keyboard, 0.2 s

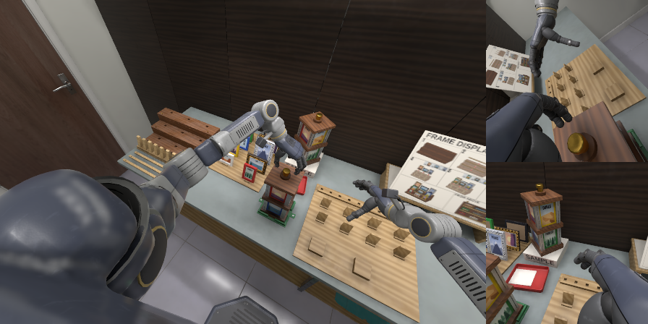R 376 587 338, -51 81 28, 49 0 87, 96, tips 15 -31 112, 21 124 112, 4 125 113, -13 125 109, -29 120 90. L 166 553 460, 0 100 0, -91 0 41, 59, tips 16 -10 124, 24 -84 125, 6 -85 125, -10 -40 64, -22 -40 58. Base. Head 30 48. Camera 873, 0 75 66, 100 0 0

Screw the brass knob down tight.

L> r18 q2 z8 ring 0 0 1
